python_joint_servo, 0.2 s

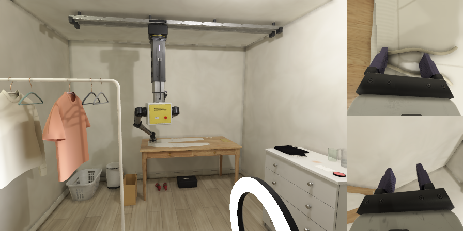R joints 68 1 -19 124 -45 -98 110, 493 -230 1548, 79 -57 21, -32 -9 94, 51. L joints 62 2 -118 63 21 -45 -83, 576 -35 789, 63 -13 -77, -21 -98 -1, 75. Torso joints 537. Base. Camera -2173 494 1498, 95 -30 -10, -30 -95 0
right.servo_j([1.186, 0.009, -0.337, 2.163, -0.783, -1.706, 1.928])
right.gripper.move(0.051)
left.servo_j([1.076, 0.042, -2.058, 1.094, 0.365, -0.788, -1.450])
left.gripper.move(0.075)
torso.move(0.537)
base.move(0.000, 0.000, 0.000)

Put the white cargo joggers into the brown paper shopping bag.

right.servo_j([1.186, 0.009, -0.336, 2.164, -0.782, -1.707, 1.927])
left.servo_j([1.062, 0.033, -2.059, 1.071, 0.358, -0.777, -1.448])
